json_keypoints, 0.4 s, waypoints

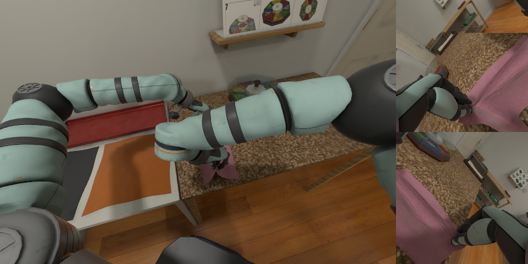R 395 72 877, -2 -1 -100, 52 -85 0, 0, tips 13 32 106, 18 42 105, 5 43 107. L 562 174 882, 3 2 -100, -52 85 0, 0, tips 11 -32 104, 18 -40 105, 4 -41 106. Base. Head 20 36. Camera 202 32 1265, 60 28 -75, 33 -94 -8
{"right": {"points": [397.0, 73.6, 996.9, 389.3, 80.8, 876.9, 399.8, 63.7, 876.9], "thumb": [12.9, 31.9, 106.4], "index": [17.8, 41.8, 105.4], "middle": [5.0, 43.2, 107.4]}, "left": {"points": [557.6, 171.9, 1002.0, 556.3, 182.3, 882.1, 566.8, 165.2, 882.2], "thumb": [11.4, -31.7, 104.3], "index": [18.2, -40.0, 104.8], "middle": [3.7, -40.6, 106.2]}, "base": [0.0, 0.0, 0.000], "head": [0.351, 0.621]}

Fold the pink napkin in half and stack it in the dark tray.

{"right": {"points": [395.4, 72.5, 1027.0, 389.3, 80.1, 906.9, 400.0, 63.2, 907.0], "thumb": [15.4, 60.1, 95.3], "index": [15.7, 24.9, 97.7], "middle": [4.1, 31.6, 101.5]}, "left": {"points": [559.2, 174.5, 1034.4, 555.0, 183.7, 914.4, 565.7, 166.8, 914.4], "thumb": [14.8, -52.4, 95.9], "index": [15.9, -26.4, 98.3], "middle": [4.1, -31.7, 101.4]}}
